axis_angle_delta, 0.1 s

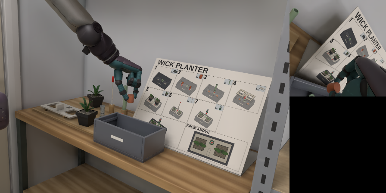R 524 -210 160, -6 -26 -96, 85 -52 9, 8, tips 15 30 124, 15 61 125, 7 45 63, -10 43 56, -22 41 51. Base. Camera -313 -588 410, 90 35 -26, 38 -92 7

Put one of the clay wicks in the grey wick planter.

position: -4.0 -5.2 -1.1; rotation: 0.00 0.01 -1.00 8.0; gripper: 0.0; thumb: 0.1 1.4 -0.5; index: 0.2 -1.4 -0.5; middle: 0.0 0.0 0.0; ring: 0.0 0.0 0.0; little: 0.0 0.0 0.0
base: 0.0 0.0 0.0
